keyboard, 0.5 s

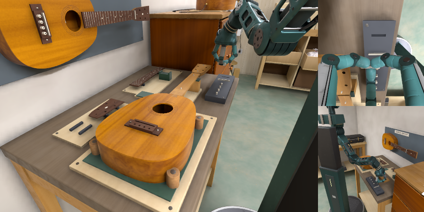R 294 256 836, 0 100 0, 54 -1 -84, 6, tips 0 -11 135, 7 4 136, -12 7 137. Base. Camera 343, -1 50 87, 100 2 0

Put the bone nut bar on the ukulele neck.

> a93 r7 s53 x6 index 1 1 0
